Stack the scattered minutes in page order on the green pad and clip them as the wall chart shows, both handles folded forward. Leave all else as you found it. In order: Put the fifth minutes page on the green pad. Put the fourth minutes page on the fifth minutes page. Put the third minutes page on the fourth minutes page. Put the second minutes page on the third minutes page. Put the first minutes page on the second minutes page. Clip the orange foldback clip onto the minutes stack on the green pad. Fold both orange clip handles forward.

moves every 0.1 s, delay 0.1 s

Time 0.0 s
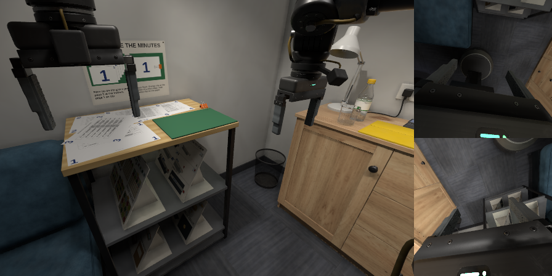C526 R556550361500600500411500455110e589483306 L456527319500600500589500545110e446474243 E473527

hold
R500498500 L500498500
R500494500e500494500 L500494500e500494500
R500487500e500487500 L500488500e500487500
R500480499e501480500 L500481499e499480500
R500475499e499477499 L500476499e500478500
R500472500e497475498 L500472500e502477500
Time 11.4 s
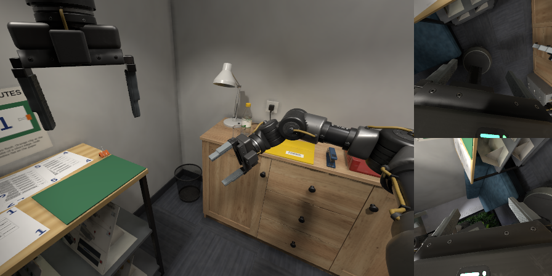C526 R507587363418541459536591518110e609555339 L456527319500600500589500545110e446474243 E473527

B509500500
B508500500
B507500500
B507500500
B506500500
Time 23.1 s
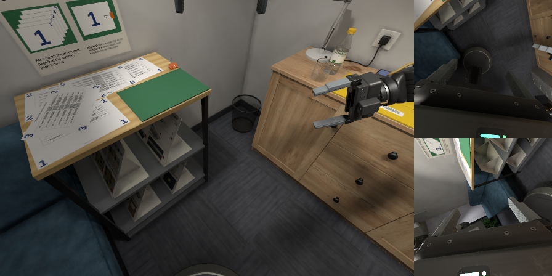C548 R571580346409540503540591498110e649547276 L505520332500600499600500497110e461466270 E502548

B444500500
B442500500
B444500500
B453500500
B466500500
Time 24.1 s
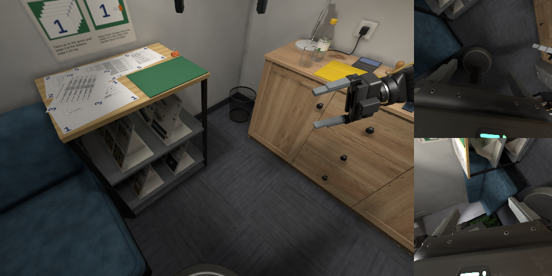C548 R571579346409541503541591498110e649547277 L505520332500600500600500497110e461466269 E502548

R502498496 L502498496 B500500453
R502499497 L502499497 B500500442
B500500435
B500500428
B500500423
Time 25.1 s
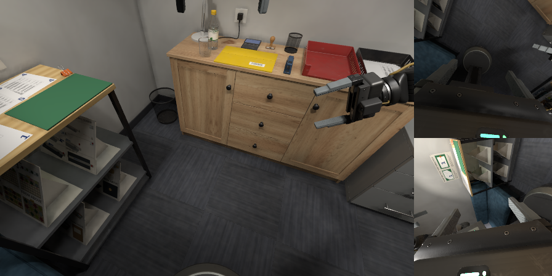C547 R572579346409540503540591498110e648547280 L505519332500600500600500497110e459467269 E502548

B500500434
B500500441
R498500500 B500500451
L498500500 B500500461
B500500473
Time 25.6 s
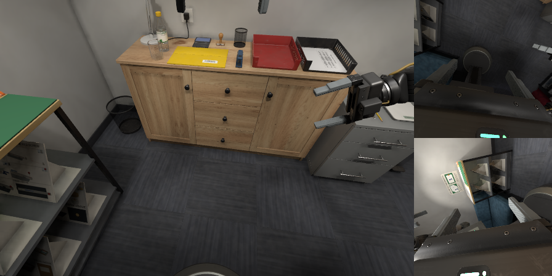C547 R572579346409540503540591498110e649547278 L505519332500600500600500497110e460467270 E502548

L498500500 B500500485
R498500501 L497500500 B501500497
B504500507
R498500501 L498500501 B508500516
B513500523
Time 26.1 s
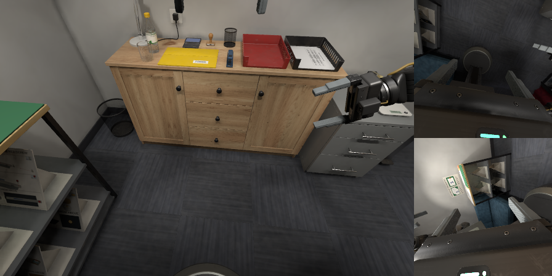C547 R571579347409540503540591499110e650547276 L505519332500600500600500497110e461466270 E502548

R499500502 B518501531
R499500502 B522501538
L498501502 B526501544
R498500501 B530501549
B534502557
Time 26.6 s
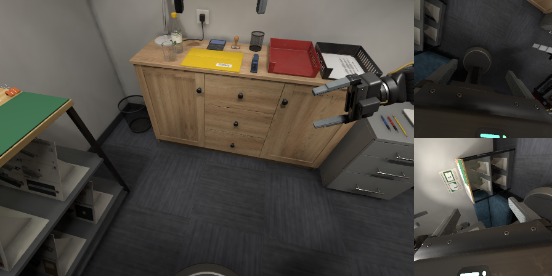C547 R571579347409540503540591499110e650547272 L505519332500600500600500497110e461466270 E502548

L499500501 B537502564
B540503568
B543503573
B545503576
R498500501 B547504578
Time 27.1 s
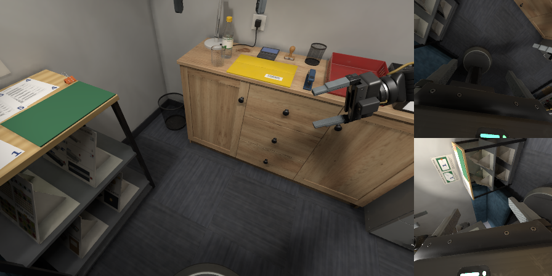C547 R571579347409540503540591499110e651547270 L504519332500600500600500497110e462466269 E502548

B548504582
L498499499 B550504585
B550504584
L498500500 B551504586
B552505588
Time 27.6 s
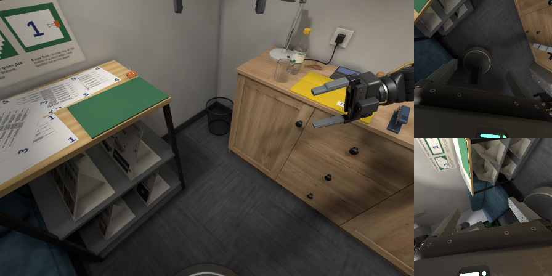C547 R571579347409540503540591498110e651547269 L504519332500600500600500497110e462466268 E502548

B551505586
B549504582
B548504580
B547504579
B544504575
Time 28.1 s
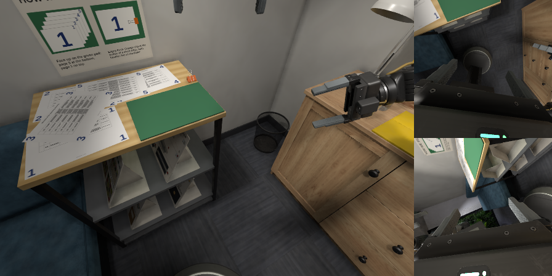C547 R571579347409540503540591498110e651547270 L504519332500600500600500497110e461466269 E502548

B542503570
B539503565
R500499498 B536503560
B532503555
R500499498 B529502548
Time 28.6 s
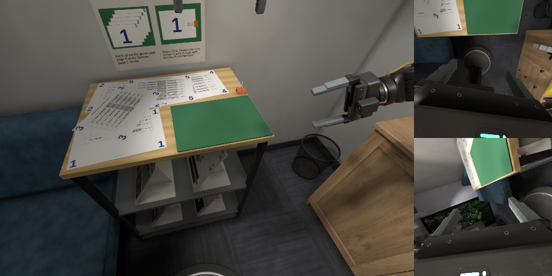C547 R571579347409540503540591498110e650547272 L504519332500600500600500497110e461466269 E502548

B525502540
L501499499 B521502533
R501499498 B517501527
B512501518
B507501512
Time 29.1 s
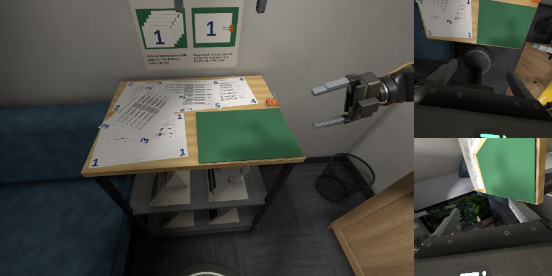C548 R571579346409541503541591498110e650547275 L505519332500600500600500497110e461466269 E502548

R502499498 L501500497 B504501507
L501500498 B509501503
B523501502
B538501498
B550500493
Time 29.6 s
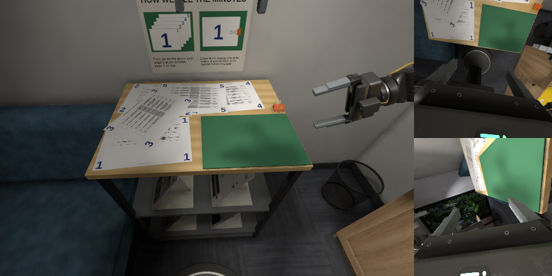C547 R571578347409540503540591499110e649547276 L505519332500600501600500497110e461467270 E502548

B555500492
L501500501 B553500493
B545500493
B532499492
B515499493
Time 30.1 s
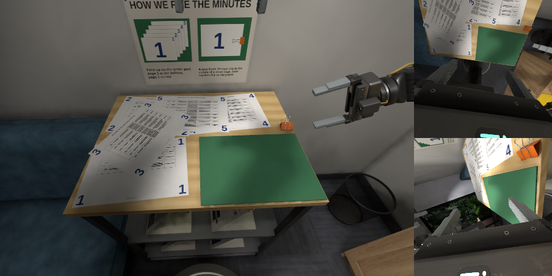C548 R571579346409540503540591498110e649547274 L505520332500600499600500497110e460466268 E502548

hold
hold
R499498497
hold
hold
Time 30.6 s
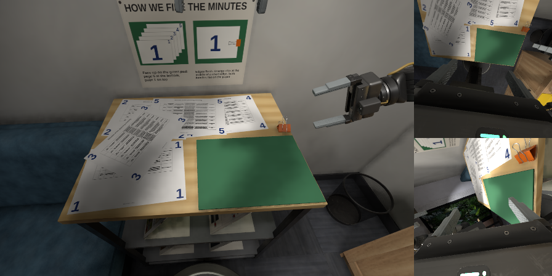C547 R571579347409540503540591499110e650547277 L505519332500600500600500497110e461466271 E502548

hold
hold
hold
hold
hold
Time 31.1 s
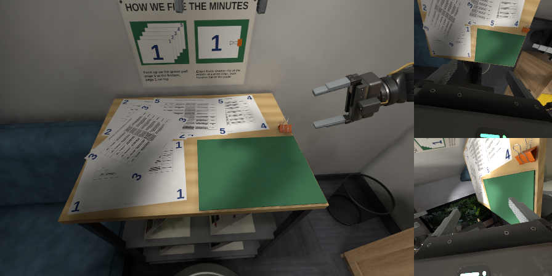C547 R571579346409540503540591499110e649547277 L505519332500600500600500497110e461466271 E502548

R492502506500500500460 L499512507499481498500 B500500500
R485504510500500500460 L499523513498463496500
R479506515500500500460 L497531518497451495500
R478507516500501500460 L496531520497451495500
R478506515 L497531519497450495500
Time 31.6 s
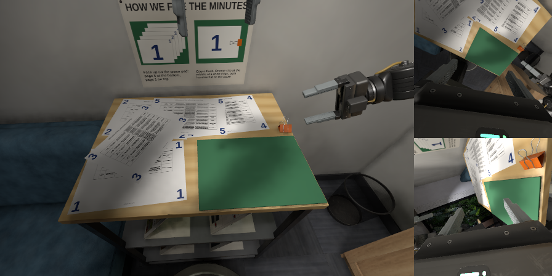C547 R566581350409541503540591498083e647548280 L504528337505600498590496544110e457468277 E502548

R480505513 L498530517497451495500
R480505513 L498530517495451495500
R480506514 L498531518493451495500
R479506515 L498531519492451495500
R480506515 L498531519492451496500
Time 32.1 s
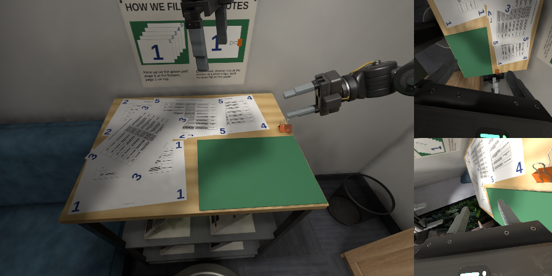C547 R556584357409540503540591498065e642550289 L503543346515599498527498596110e448477295 E502548

R480506514500501500500 L498530518492452496500
R480506514 L498530518491452496500
R479506514 L498530518490451495500
R479506514 L498531518488452495500
R480506514 L497530518488453495500e484531524
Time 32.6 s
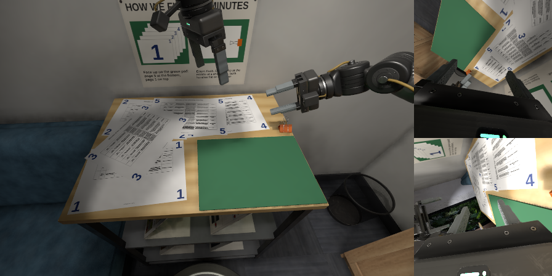C547 R546587364409540504540591498065e635552298 L502558355524597499448514584110e439491311 E502548

R480505514 L498530518487452495500e485532522
R480505514 L498530518486452495500e486533520
R479506514500501499500 L498531518485452495500
R479506514 L498531518484453495500
R480506514500501500500 L498530518483454495500
